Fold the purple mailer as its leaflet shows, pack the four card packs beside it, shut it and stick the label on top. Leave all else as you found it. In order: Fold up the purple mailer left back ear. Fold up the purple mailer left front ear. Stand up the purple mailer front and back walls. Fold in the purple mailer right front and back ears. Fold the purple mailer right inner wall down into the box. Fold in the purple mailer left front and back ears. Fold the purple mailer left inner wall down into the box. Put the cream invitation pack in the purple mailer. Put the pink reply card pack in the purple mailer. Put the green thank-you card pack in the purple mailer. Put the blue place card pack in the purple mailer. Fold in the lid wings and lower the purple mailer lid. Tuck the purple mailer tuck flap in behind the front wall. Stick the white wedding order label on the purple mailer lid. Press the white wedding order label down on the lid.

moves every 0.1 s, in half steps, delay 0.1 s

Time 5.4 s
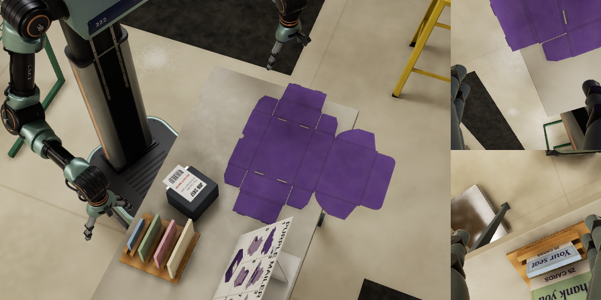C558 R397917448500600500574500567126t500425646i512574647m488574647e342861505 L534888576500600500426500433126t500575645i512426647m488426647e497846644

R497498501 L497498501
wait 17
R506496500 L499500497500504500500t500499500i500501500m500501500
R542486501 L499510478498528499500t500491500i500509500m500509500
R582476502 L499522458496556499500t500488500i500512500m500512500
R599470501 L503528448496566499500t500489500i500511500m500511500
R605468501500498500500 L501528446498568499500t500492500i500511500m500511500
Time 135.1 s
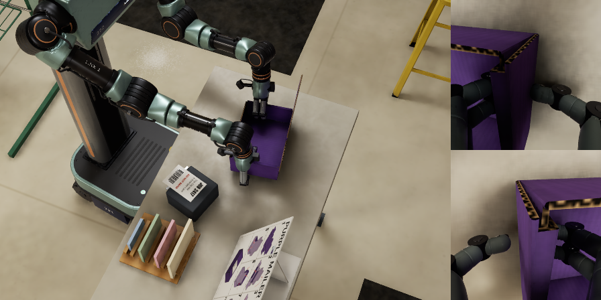C558 R501934494512599507522491597030t500476630i512523631m488523631e421866521 L515934548502594466525532591007t500513629i512489630m488488630e447888612

R498468499t500494500i500506500m500506500
R498440499t500488504i500515507m500515507
R496430499t500485512i500516514m500516514
R496432501501502503500t500486515i500511512
R499428502506502500500t500491510i500505507m500505507
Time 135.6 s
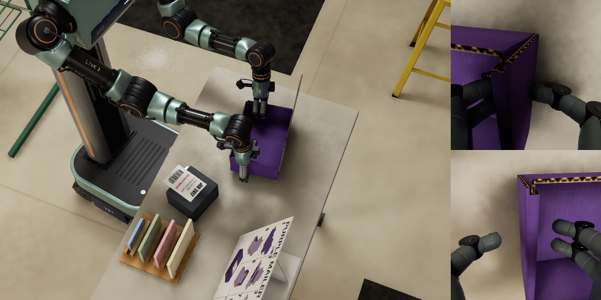C558 R501922494512599506522491597058t500463638i512538641m488538641e421867522 L515934548502594466525532591007t500513629i512489630m488488630e448888612

R503428503516502497500i500504503m500504503 Lt500493496i500505498
R508438509534506494500
R513450517549510491500
R515454518556510489500t500499499
R515456520558510490500t500499500 L497498501
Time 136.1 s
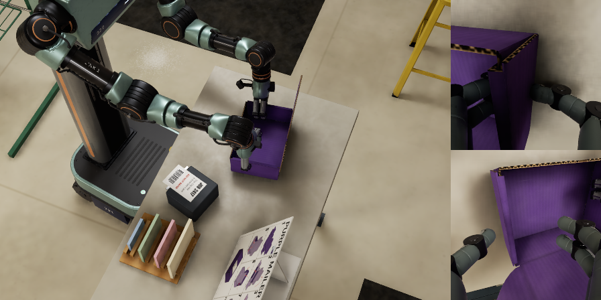C558 R505905498519591538527458587070t500456645i512543646m488543646e423860512 L515934548502594466525532591007t500512629i512488630m488488631e448888612

R515456520558510490500
R513460519554510489500
R506474513534506492500
R500490506
hold
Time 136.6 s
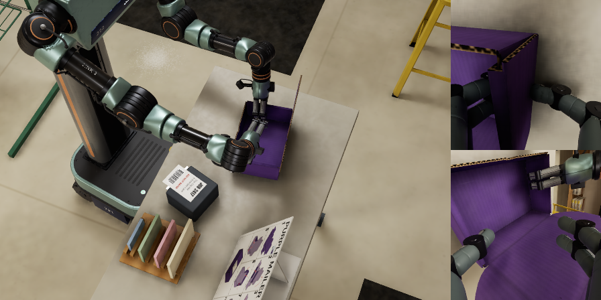C558 R508897502528570566528428564071t500455645i512543646m488543646e423853504 L515934548502594467525532591007t500512629i512488630m488488631e447888612

hold
hold
hold
R495500503
hold
R496498505
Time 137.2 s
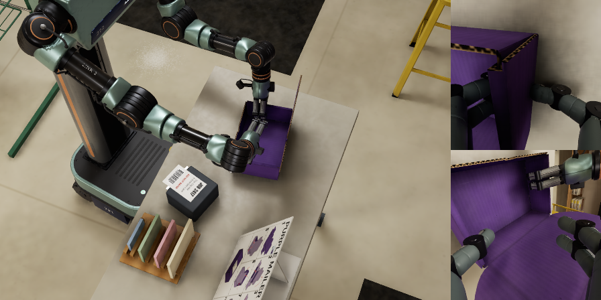C558 R508897502528570566528428564071t500455645i512543646m488543646e423854504 L515934548502594466525532591007t500512629i512488630m488488631e447888612

hold
hold
hold
B500499501
R496496501500502500500 Lt500493495i500505498m500504499 B500498502
R494496500 L498498499500502500500 B501497504
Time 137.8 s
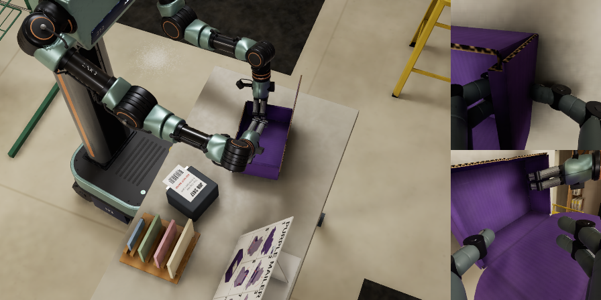C558 R508897502528570566528428564071t500455645i512543646m488543646e423854504 L515934548502594466525532591007t500512629i512488630m488488631e447888612

R491498501500502500500 B501495505
R491498501 L498498499498504499500 B501494506
R489498501500504500500 B502493508
R489496501 L498498499500504500500 B502492510
R491498501501504498500 L498498499500504500500 B502490511
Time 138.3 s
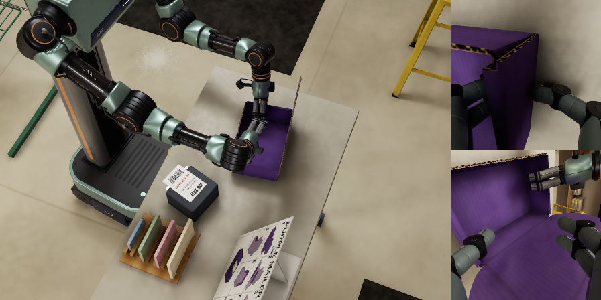C558 R508897502528570566528428564071t500455645i512543646m488543646e422858503 L515934548502594466525532591008t500512629i512488631m488488631e446887610

R489498501501506498500 L498496499500504500500 B502489512
R487498500500506500500 L496496499500506500500 B503488513
R487498500500506500500 L497498497498506499500 B503488514
R487498502500506500500 L498498499498506499500 B503487515
R487498502500506500500 L498498499500506500500 B503486516
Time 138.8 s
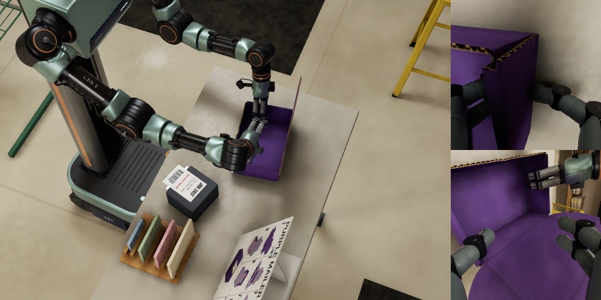C558 R508897502529570566528428564071t500455645i512543646m488543646e420864500 L515934548503594466526532591008t500512629i512488631m488488632e444887607

R485498501500506500500 L496498499500506500500 B504485516
R485498499500506500500 L497498497500506500500 B504485517
R485498499500506500500 L497498497500508500500 B504485518
R485498499500506500500 L497498497498508499500 B503484518
R485498501500508500500 L498498499498506499500 B504483518
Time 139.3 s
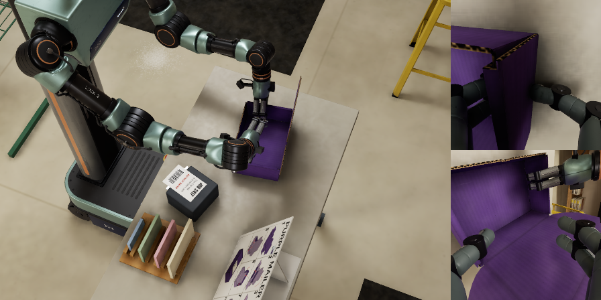C558 R508897503528570566528428564071t500455645i512543646m488543646e420870496 L515934548503594466526532591008t500512629i512488631m488488632e442886603

R485496501500508500500 L496498499500506500500 B504484518
R484498499500508500500 L496498499500508500500 B504484518
R485500501500506500500 L498498499500508500500 B503484518
R487498502500506500500 L498498499500506500500 B503484518
R487498502500506500500 L496498499500506500500 B504485518
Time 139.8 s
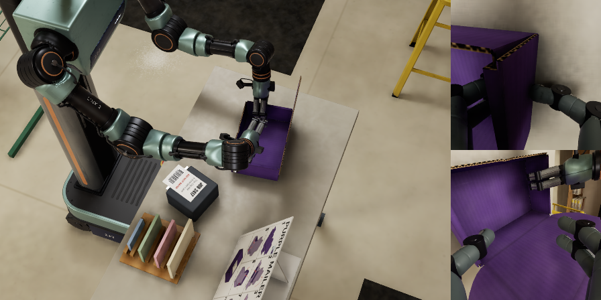C558 R508897503528570566528429564071t500455645i512543646m488543646e419875491 L515934548503594467525532591008t500512629i512488631m488488632e439886598

R485496501501506498500 L496496499498506499500 B504485517
R487498500500506500500 L499498497498506499500 B503486516
R487498500500506500500 L500498500500506500500 B503486515
R487498502500506500500 L498496499500506500500 B503487515
R489498503500506500500 L498498499500506500500 B503488514
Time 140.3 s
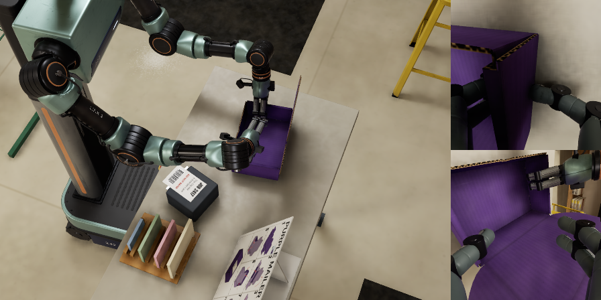C558 R508897503528570566527428564071t500455645i512543646m488543646e418878487 L515934549503594467525532591008t500512629i512488631m488488632e438885595

R489498501500504500500 L496498499497506501500 B503489512
R489498501500504500500 L498498499497504501500 B502490511
R491498501500504500500 L498498499500504500500 B502491510
R491498501 B502492509
R493498502500502500500 L497498501500502500500 B502493507
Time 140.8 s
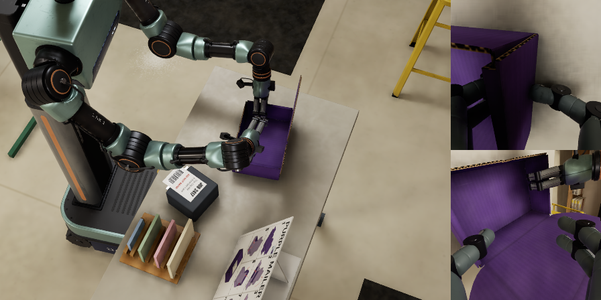C558 R508897503528570566527428564071t500455645i512543646m488543646e418880484 L515934549503594466525532591008t500512629i512488631m488488632e437885592

R496498501 L498498499500502500500 B501495506
R496498501500502500500 B501497505
L497498501498502499500 B500498503
hold
hold
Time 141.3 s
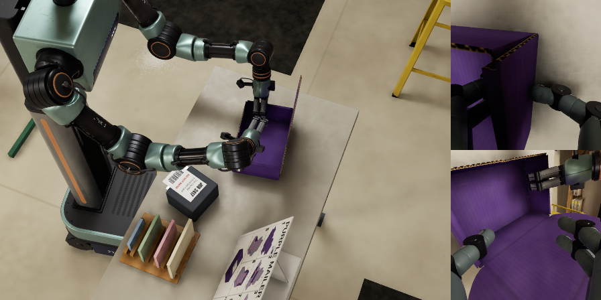C558 R509897504528570566527428564071t500455645i512543646m488543646e419881482 L515934549503594466525532591008t500512629i512488631m488488632e437885590

hold
R497498501
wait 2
R514498534515498494500
R532498570529494489500
R538500582534494486500 Lt500494496i500505498m500504497
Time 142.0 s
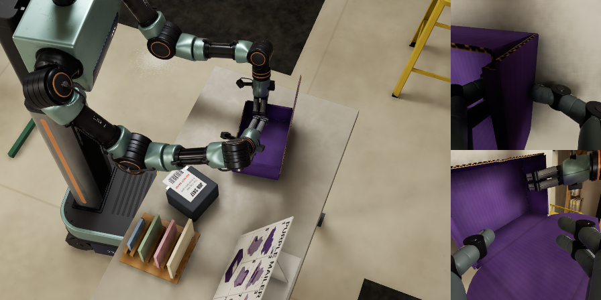C558 R511897508529564571524423559071t500455645i512543646m488543646e420881485 L515934549503594466525532591008t500512629i512488631m488488632e437885590

R537500584535494484500
R535500579533494484500
R535502579529494482500 Li500504498
R537508586524496485500
R539516591518498491500
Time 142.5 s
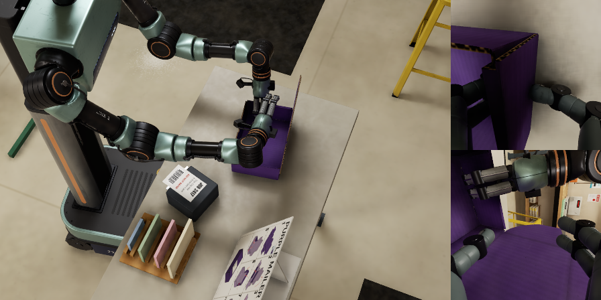C558 R522897532531535589509406534071t500455645i512543646m488543646e426877494 L515934549503594466525532591008t500512629i512488631m488487631e437885590

R537520586508500496500
R532524576 Lm500504498
R518528548
R503530516
R496526501496500501500
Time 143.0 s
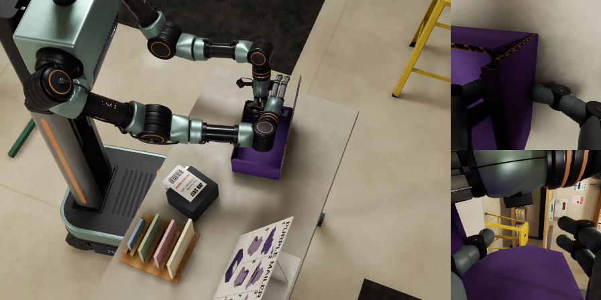C558 R530904550531529591506404529071t500455645i512543646m488543646e435868499 L515934549503594466525532591008t500512629i512488631m488487631e437885590

R494520498493500502500
R494518500493500502500
R491522501493500502500
R491526501t500494500
R489528501495502503500t500489500
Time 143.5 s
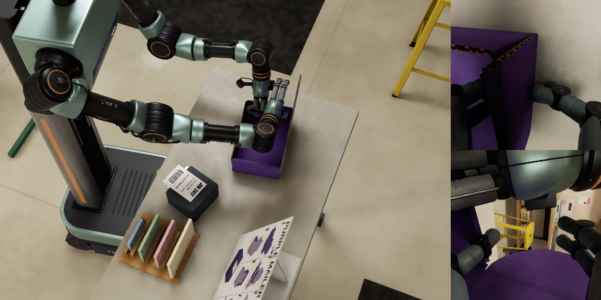C558 R530909550531534589506406534061t500465644i512543646m488543646e436867499 L515934549503594466525532591008t500512629i512488631m488487631e437885590

R489524501t500485501
R489520501499500502500t500480501
Rt500476501
Rt500473501
Rt500471500
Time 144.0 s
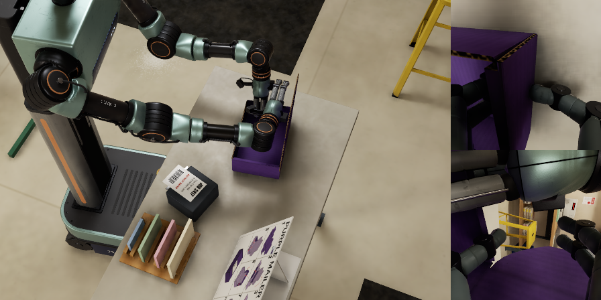C558 R530910550531536588506407536057t500469643i512543646m488543646e435867500 L515934549503594466525532591008t500512628i512488631m488487631e437885590

Rt500469500
R489522501t500468499
R489526501t500466498 Lt500496497i500504498m500503498
R489530501t500465497 Lt500497498
R487532500t500463497 Li500503499m500502499
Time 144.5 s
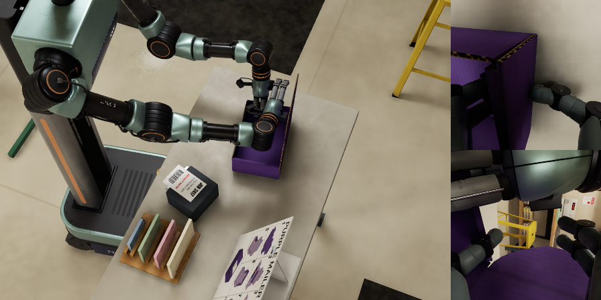C558 R530909550531536588506407536061t500465644i512543646m488543646e435867500 L515934549503594466525532591008t500512628i512488631m488487631e437884590

Rt500461496 Lt500498499i500502499
Rt500460495
Rt500458494 Lt500498499m500501499
Rt500457494
Rt500457493 Lt500499499
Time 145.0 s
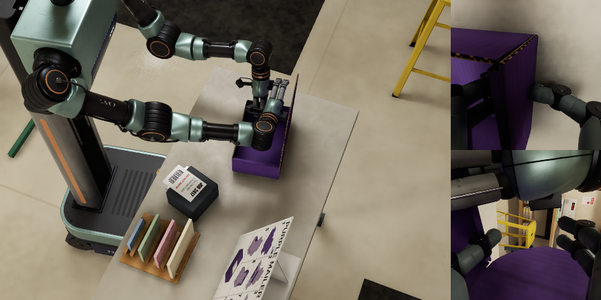C558 R530909550532536588506407536063t500463644i512543646m488543646e435867500 L515934549503594466525532591008t500512629i512488631m488487631e437884590

R488536498t500457493
R490522499503500505500t500457493
R492502497507500504500t500457493
R494482498508498503500
R496470494508498503500t500467493
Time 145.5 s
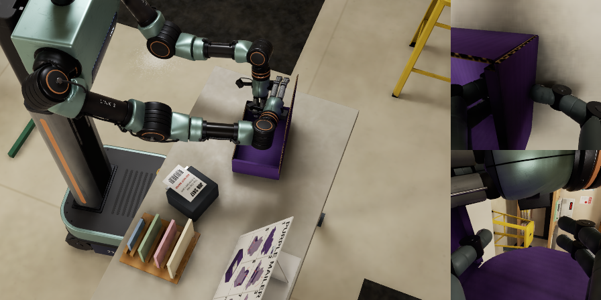C558 R530905551531533589506406533082t500444644i512543646m488543646e434868500 L515934549503594466525533591008t500512628i512487631m488487631e437885590

R490462480508500501500t500477494 Lt500500501m500502499
R482458465t500490497
R470464439503500499500t500501500
R457474414503500499500t500520505 Li500501499
R463488428t500527505
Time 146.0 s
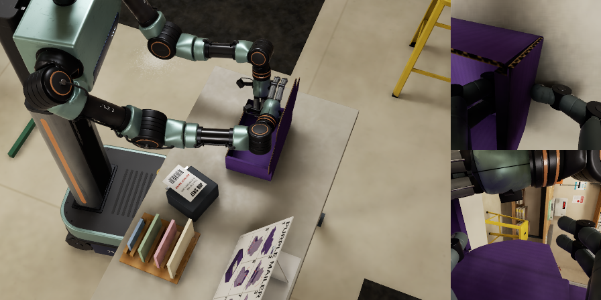C558 R525896538531530590506405529095t500431642i512543646m488543646e427876495 L515934549503594466525532591009t500513629i512488631m488486632e437885590

R483494469t500523503 Lt500499499m500503498
R495498496t500514501
hold
hold
hold
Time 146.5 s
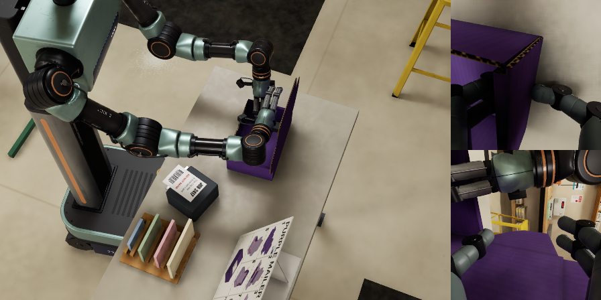C558 R523895534531529590506404529071t500455645i512543646m488543646e426877493 L515934549503594466525532591009t500513629i512488631m488486631e437885590

hold
R499498497
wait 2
Li500501500m500502499
Lt500499500i500501500m500501500
Lt500501500i500499500m500499500
Lt500502500i500498500m500498500
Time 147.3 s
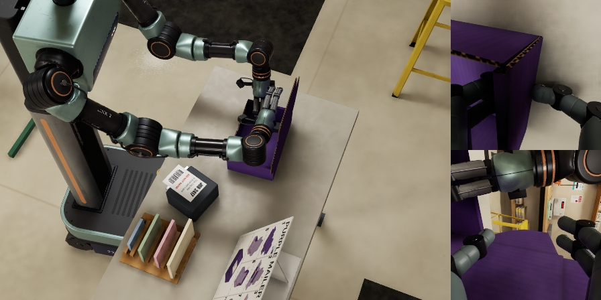C558 R523895534531529590506404529071t500455645i512543646m488543646e426877493 L515934549503594466525532591009t500513629i512488631m488486631e437885590

Lt500503500i500497500m500497500
Lt500504500i500496500m500496500
Lt500509500i500490499m500491499
Lt500508500
Lt500506501i500493500
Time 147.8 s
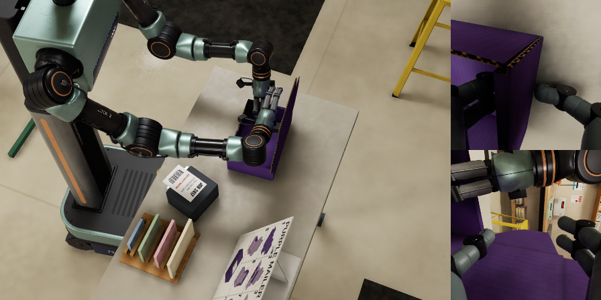C558 R523895534531529590506404529071t500455645i512543646m488543646e426877493 L515934549503594466525532591024t500521629i512481630m488479631e437885590

Lm500498500
hold
hold
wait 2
L497470501t500504499i500496500m500496500
L497440501t500510503i500488506m500488506
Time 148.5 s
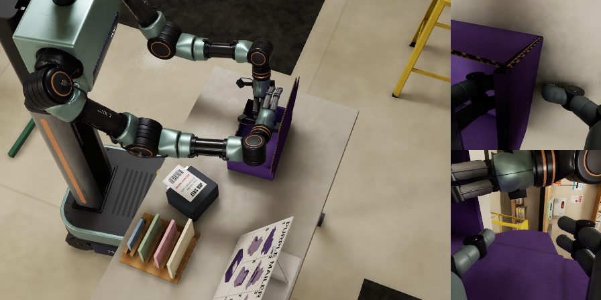C558 R523895534531529590506404529071t500455645i512543646m488543646e426877493 L515933549503594466525532591032t500525630i512476631m488476631e437885590

L498428499t500512507i500488507m500488507
L497428501t500509506i500491506m500490506
L499430502
L499434502i500498501m500498501
L498460499502500501500
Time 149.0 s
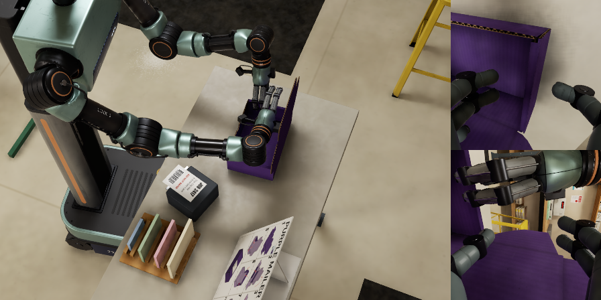C558 R523895534531529591506404529071t500455645i512543646m488543646e426877493 L515915549503594466525532591058t500537636i512463638m488462638e440883588

L498484499
hold
Lt500501501
hold
B496507499
B489518498
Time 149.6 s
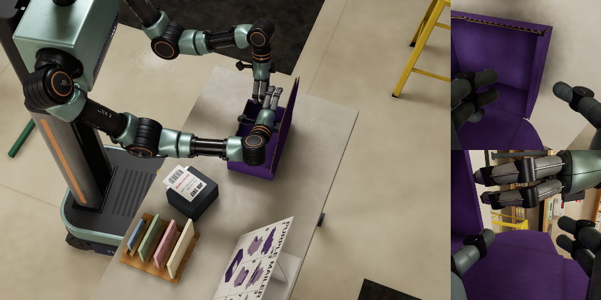C558 R523895534531529590506404529071t500455645i512543646m488543646e425877494 L515911549503594467525531592059t500538637i512463638m488462638e440882589

B482531497
B477541496
B473548495
B471551494
B470551494
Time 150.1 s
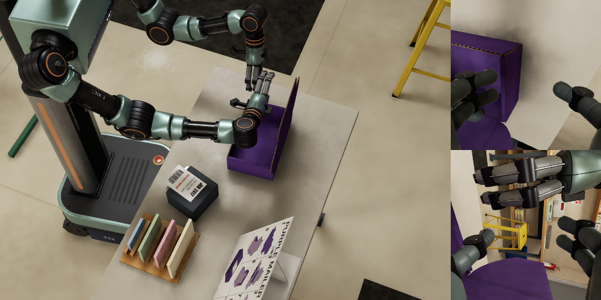C558 R516895555532529590506404529071t500455645i512543646m488543646e417877518 L508911570502594467526532591059t500539637i512463638m488462638e433882612

B473546495
B478538496
B483529497
B490517498
hold
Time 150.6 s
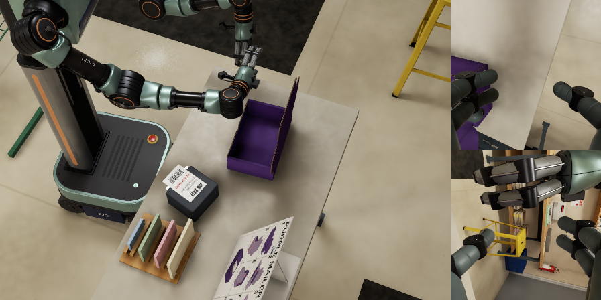C558 R509895576534529589507404529071t500455645i512543646m488543646e410877538 L501911592502594466528532591059t500539637i512463638m488462638e428882632

hold
hold
hold
hold
hold
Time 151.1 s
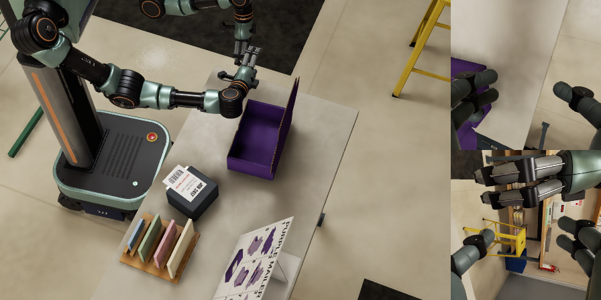C558 R509895575534529589507404528071t500455645i512543646m488543646e410877538 L501911591502594467528531591059t500539637i512463638m488462638e428882632

hold
hold
hold
hold
Rt500499500i500501500m500501500
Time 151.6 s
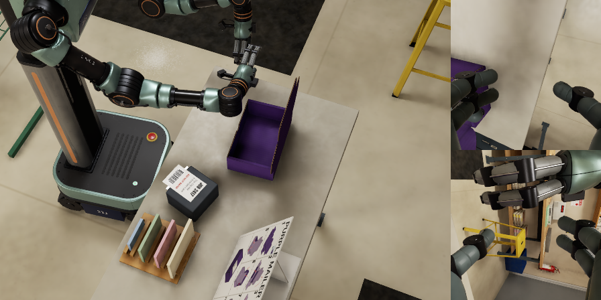C558 R509895575534529589507404528071t500455645i512543646m488543646e410877538 L501911591502594467528532591059t500539637i512463638m488462638e428882632

Rt500493502i500507502m500507502
Rt500485503i500515502m500515502
Rt500477501i500525501m500524501
Rt500480500i500519500m500523499
Rt500488499i500515498
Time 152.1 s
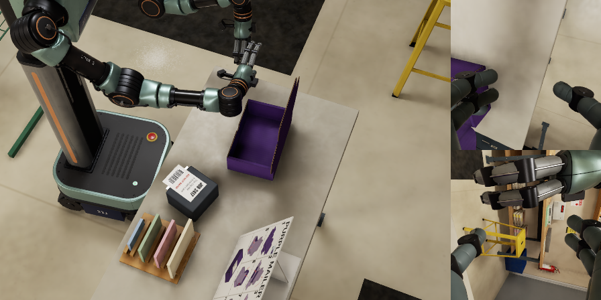C558 R509895575534529589507404528102t500440648i512559649m488558648e410877538 L501911591502594467528532591059t500539637i512463638m488462638e428882632

Rt500491498m500507499
Rt500495498
Rt500498499
Lt500501501i500499501m500499501
Lt500508505i500492505m500492505
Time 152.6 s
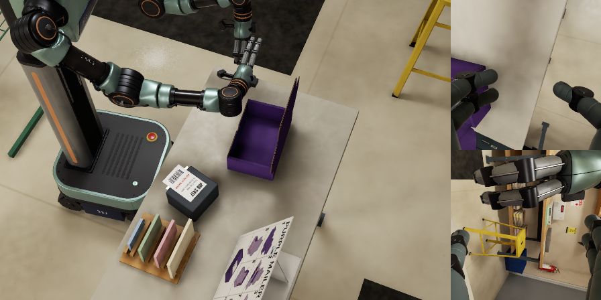C558 R509895575534529589507404528126t500425646i512574647m488574647e410877538 L501911591502594467528532591059t500539637i512462638m488462638e428882632

Lt500521509i500480509m500480509
Lt500527508i500473508m500473508
Lt500526503i500477504m500477504
hold
Lt500508499i500492499m500492499
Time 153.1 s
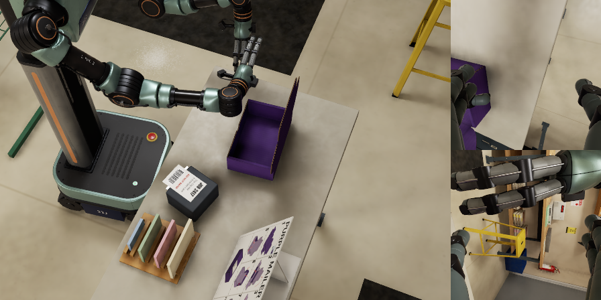C558 R509895575534529589507404528126t500425646i512574647m488574647e410877538 L501911591502594467528532591125t500572646i512431648m488430648e428882632

Lt500503499
hold
R491498482498502506500t500507500i500493500m500493500 Lt500494500i500506500m500506500
R472498438494508523500t500512500i500488500m500488500 Lt500488500i500511500m500512500
R458496399490512537500t500511500i500489500 Lt500489500i500511500
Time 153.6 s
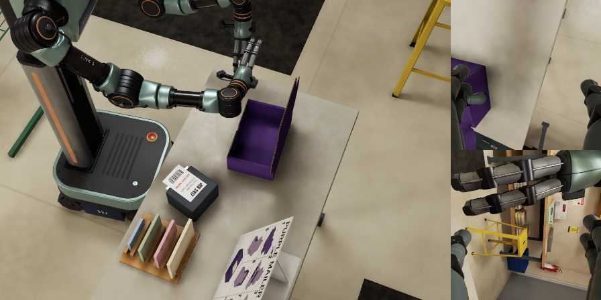C558 R506896570534534588515406530117t500432646i512566647m488567647e408878535 L501911592502594467528532591119t500569646i512433647m488433647e428882632

R452496385490514543500t500509499i500489499m500490499 Lt500491499i500510499m500510499
R453496383490514543500t500507500i500489500m500490500 Lt500493499i500510499m500510499
R453498387490514541500t500506500i500489500m500489500 Lt500494500i500510500m500511500
R455496388489514540500t500506500i500488500m500489500 Lt500494500i500512500m500512500
R455496390489516540500t500506500i500488500m500489500 Lt500493500i500512500m500512500
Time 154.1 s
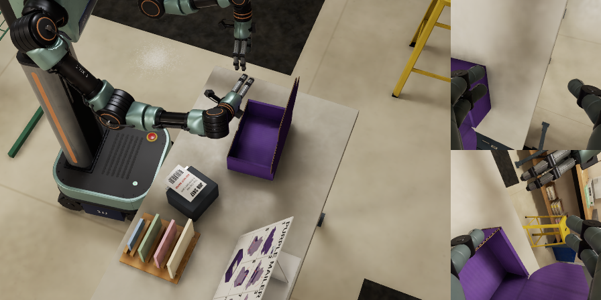C558 R495896540529553580551421534091t500443646i512551647m488552647e403879520 L501911591502594467528532591093t500557646i512448647m488448647e428882632

R455498390489518539500t500507500i500488500m500489500 Lt500492500i500511500m500512500
R455498390490518537500t500508500i500488500m500488500 Lt500492500i500511500m500510500
R455498388488520536500t500509500i500488500m500488500 Lt500492500i500505500m500505500
R455498388486524535500t500509500i500489500m500488500 Lt500491500i500504500m500504500
R455498388487526532500t500509500i500495500m500495500 Lt500491500i500502500
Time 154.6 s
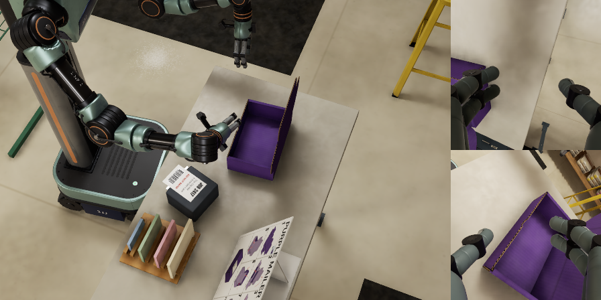C558 R481896506520571567583452527059t500456646i512531647m488533647e398871499 L501911591502594467528532591065t500544646i512462647m488462647e428882632

R453498387485528531500t500511500i500496500m500495500 Lt500501500i500504500m500503500
R454498392484528528500t500512500 Lt500501500m500503500
R454496392481530525500t500501499i500497499m500496499 Lt500499500i500501500m500501500
R454498392479534525500t500502500i500499500m500498500 Lt500495500i500501500m500501500
R456498392478534522500t500503500i500499500m500498500
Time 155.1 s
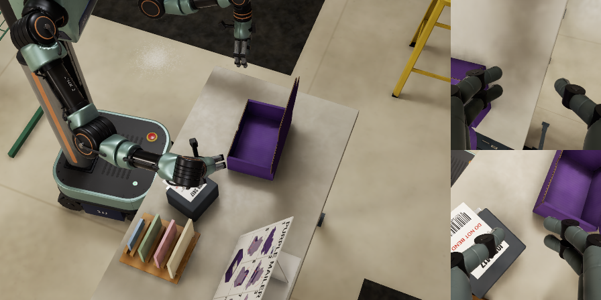C558 R470896477516584552597476508044t500466645i512527646m488528647e394864487 L501911591502594467528531591059t500541646i512465647m488465647e428882632

R455498390478536522500t500505500i500499500m500499500 Lt500497500i500499500m500499500
R453498389478536520500i500501500m500501500
R453498389478536520500i500501500m500501500
R455498390478538520500
R461500403482532515500
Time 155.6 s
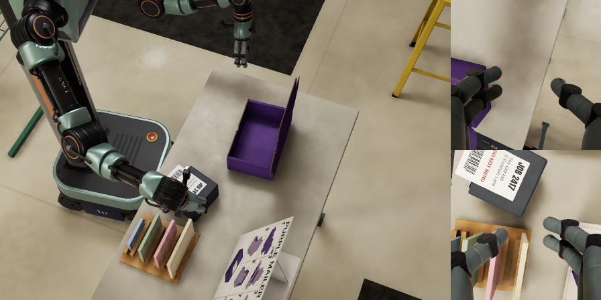C558 R456897442512595528596496473040t500471646i512528647m488528647e389854477 L501911591502594467528531591056t500538646i512465647m488465647e428882632

R470508418486520510500
R479514432492512506500
R484516440494508504500
R491510463495504503500
hold
